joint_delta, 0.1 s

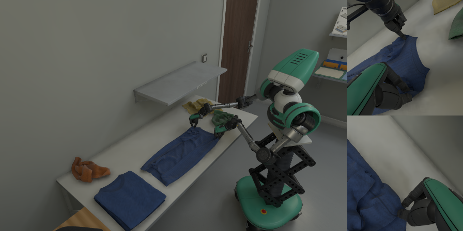R joints 40 34 -33 87 14 -77 53, 608 -285 25, 2 -1 -100, 89 -45 2, 0, tips 15 38 125, 16 54 126, 6 44 66, -9 40 58, -21 39 53. L joints 43 11 -67 102 11 -75 45, 434 -124 26, 6 -4 -100, -88 47 -7, 0, tips 14 -39 125, 16 -54 126, 6 -44 68, -9 -40 61, -21 -40 55. Torso joints 259. Base. Camera 824 1367 1170, -3 -85 -53, -100 5 -2

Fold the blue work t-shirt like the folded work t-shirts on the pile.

R496513486532475532503500t503530487i506471486m500500497r500501499l500501499 L507516517520521501487501t505470486i506530485m500500498r500500498l500500498 B500500500
